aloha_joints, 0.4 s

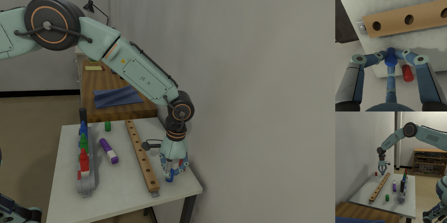R joints 16 57 64 2 52 -67, 607 -177 36, 1 -1 -100, 63 77 0, 20, tips 0 -18 146, 15 9 146, -16 9 145. Torso joints 289. Base. Camera 375 -611 519, 36 81 -46, 93 -35 11
[0.272, 0.996, 1.112, 0.033, 0.907, -1.173, 0.14, 0.000, -0.018, 0.146, 0.015, 0.009, 0.146, -0.016, 0.009, 0.145, 0.289, 0.000, 0.000, 0.000]

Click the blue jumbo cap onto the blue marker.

[0.264, 0.919, 1.201, 0.032, 0.895, -1.165, 0.03, 0.000, 0.001, 0.136, -0.009, -0.005, 0.131, 0.006, -0.003, 0.132, 0.289, 0.000, 0.000, 0.000]
